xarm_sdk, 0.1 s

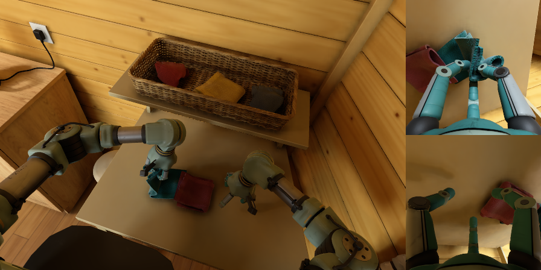R 503 -224 71, 0 17 -99, -3 98 17, 76, tips 0 -46 147, 39 23 146, -40 23 147. L 492 49 107, -5 20 -98, -22 95 20, 10, tips 0 10 148, 12 -7 148, -13 -7 149. Base. Camera 118 -174 874, 60 13 -79, 29 -95 7
right.set_servo_cartesian([503.2, -224.4, 70.7, 170.2, 0.2, -178.2])
right.set_gripper_position(452)
right.move_thumb(0.0, -46.0, 146.7)
right.move_index(39.3, 23.1, 146.3)
right.move_middle(-39.7, 23.0, 146.8)
left.set_servo_cartesian([492.4, 49.0, 107.3, 168.4, -0.2, -167.1])
left.set_gripper_position(59)
left.move_thumb(0.0, 9.8, 147.8)
left.move_index(12.0, -6.8, 147.9)
left.move_middle(-13.4, -7.3, 148.7)
base.move(0.0, 0.0, 0.0)

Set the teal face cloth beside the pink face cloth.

right.set_servo_cartesian([503.0, -224.3, 70.7, 170.2, 0.2, -178.2])
right.set_gripper_position(453)
right.move_thumb(0.0, -45.7, 146.7)
right.move_index(39.6, 23.3, 146.3)
right.move_middle(-40.0, 23.1, 146.8)
left.set_servo_cartesian([497.1, 29.9, 99.8, 163.1, 0.7, -167.1])
left.set_gripper_position(0)
left.move_thumb(0.0, 7.7, 146.9)
left.move_index(8.2, -5.0, 146.3)
left.move_middle(-8.8, -5.3, 146.8)
base.move(0.2, 0.0, 0.0)
